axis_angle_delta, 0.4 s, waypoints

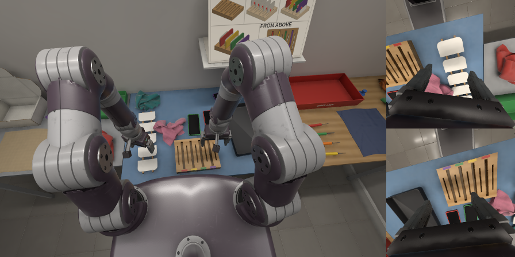R 331 -114 969, 0 0 -100, 0 100 0, 94. L 331 212 953, 0 0 -100, 33 94 0, 86. Base. Head -3 60. Camera 9 -3 1669, 50 -3 -87, -5 -100 0

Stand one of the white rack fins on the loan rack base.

right position: 0.0 0.0 0.0
left position: -1.4 0.2 -3.2; rotation: 0.02 -0.01 -1.00 20.6; gripper: 8.3
base: 0.0 0.0 0.0
head: -0.1 -0.1
